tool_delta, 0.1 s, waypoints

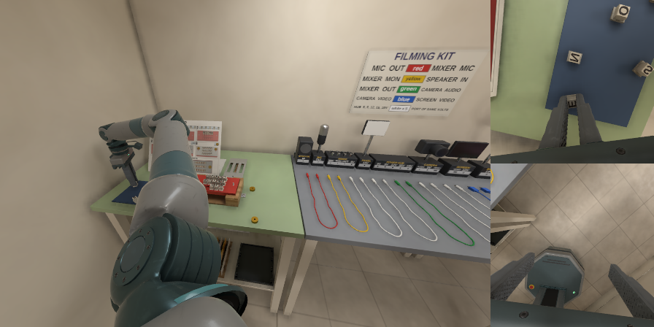R 448 270 56, 0 100 0, 50 0 -87, 128. L -555 498 654, 0 100 0, 24 0 -97, 15. Base. Head 60 31. Camera 527, 0 51 86, 100 0 0

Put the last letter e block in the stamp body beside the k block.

R500500500500500500500 L504503453500500500485 B500500500 E497501
